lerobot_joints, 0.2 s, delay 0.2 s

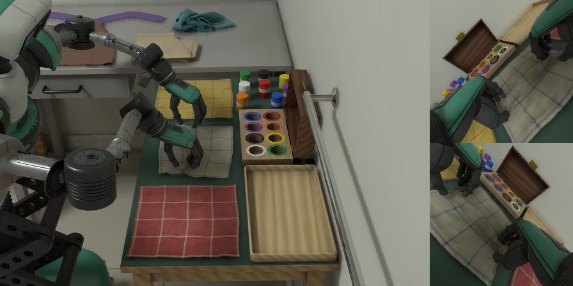R joints 106 24 -98 111 -132 74 -99, 513 54 27, 3 0 -100, 97 26 3, 24, tips 15 27 124, 21 66 125, 4 67 125, -13 67 122, -28 69 109. L joints 58 74 -46 126 57 -62 37, 519 229 39, 2 -2 -100, -97 26 -3, 28, tips 14 -25 123, 22 -69 126, 4 -68 125, -13 -69 122, -27 -70 109. Torso joints 131. Base. Camera 614 -1098 898, -1 82 -58, 100 0 -2
{"right_j1.pos": 105.5, "right_j2.pos": 23.6, "right_j3.pos": -98.3, "right_j4.pos": 111.2, "right_j5.pos": -132.3, "right_j6.pos": 73.7, "right_j7.pos": -98.8, "right_grip.pos": 25, "right_thumb_x.pos": 14.9, "right_thumb_y.pos": 27.3, "right_thumb_z.pos": 124.3, "right_index_x.pos": 20.8, "right_index_y.pos": 66.3, "right_index_z.pos": 125.2, "right_middle_x.pos": 4.2, "right_middle_y.pos": 66.7, "right_middle_z.pos": 125.0, "right_ring_x.pos": -12.6, "right_ring_y.pos": 67.3, "right_ring_z.pos": 121.6, "right_little_x.pos": -27.6, "right_little_y.pos": 69.0, "right_little_z.pos": 109.4, "left_j1.pos": 58.1, "left_j2.pos": 73.5, "left_j3.pos": -46.1, "left_j4.pos": 126.3, "left_j5.pos": 56.9, "left_j6.pos": -62.2, "left_j7.pos": 37.0, "left_grip.pos": 29, "left_thumb_x.pos": 14.3, "left_thumb_y.pos": -25.0, "left_thumb_z.pos": 123.3, "left_index_x.pos": 21.6, "left_index_y.pos": -68.6, "left_index_z.pos": 126.1, "left_middle_x.pos": 4.0, "left_middle_y.pos": -68.0, "left_middle_z.pos": 125.3, "left_ring_x.pos": -12.9, "left_ring_y.pos": -68.9, "left_ring_z.pos": 121.9, "left_little_x.pos": -27.5, "left_little_y.pos": -70.3, "left_little_z.pos": 109.4, "t1.pos": 131.0, "forward.pos": 0.0, "left.pos": 0.0, "turn_left.pos": 0.0}

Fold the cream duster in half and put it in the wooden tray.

{"right_j1.pos": 106.1, "right_j2.pos": 23.8, "right_j3.pos": -98.0, "right_j4.pos": 112.6, "right_j5.pos": -132.7, "right_j6.pos": 74.6, "right_j7.pos": -97.9, "right_grip.pos": 36, "right_thumb_x.pos": 14.9, "right_thumb_y.pos": 23.8, "right_thumb_z.pos": 124.3, "right_index_x.pos": 20.8, "right_index_y.pos": 69.8, "right_index_z.pos": 125.3, "right_middle_x.pos": 4.2, "right_middle_y.pos": 70.1, "right_middle_z.pos": 125.0, "right_ring_x.pos": -12.6, "right_ring_y.pos": 70.3, "right_ring_z.pos": 121.6, "right_little_x.pos": -27.7, "right_little_y.pos": 72.6, "right_little_z.pos": 109.4, "left_j1.pos": 57.1, "left_j2.pos": 75.0, "left_j3.pos": -46.1, "left_j4.pos": 128.2, "left_j5.pos": 55.7, "left_j6.pos": -61.2, "left_j7.pos": 38.4, "left_grip.pos": 40, "left_thumb_x.pos": 14.8, "left_thumb_y.pos": -21.3, "left_thumb_z.pos": 123.9, "left_index_x.pos": 21.0, "left_index_y.pos": -72.1, "left_index_z.pos": 125.0, "left_middle_x.pos": 3.8, "left_middle_y.pos": -71.8, "left_middle_z.pos": 125.2, "left_ring_x.pos": -12.9, "left_ring_y.pos": -72.5, "left_ring_z.pos": 122.0, "left_little_x.pos": -27.5, "left_little_y.pos": -75.1, "left_little_z.pos": 109.5, "t1.pos": 131.0, "forward.pos": 0.1, "left.pos": 0.2, "turn_left.pos": 0.0}
